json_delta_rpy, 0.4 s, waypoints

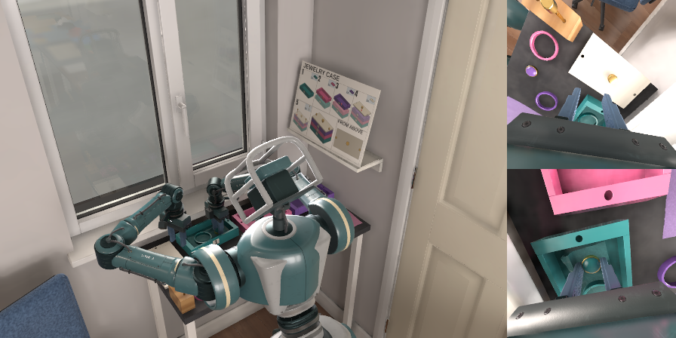R 535 -46 28, -1 1 -100, -100 -9 1, 32. L 430 169 142, 1 1 -100, 90 43 1, 41. Base. Camera -839 611 1240, 73 -44 -52, -53 -85 -2

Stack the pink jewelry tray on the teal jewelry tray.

{"right": {"position": {"x": 0.0, "y": 0.0, "z": 0.4}, "grip": 0.43}, "left": {"position": {"x": 0.1, "y": -0.2, "z": -0.1}, "rotation": {"roll": 0.0, "pitch": 0.0, "yaw": 0.1}}, "base": {"forward": 0.0, "left": -0.1, "turn_left": 0.0}}
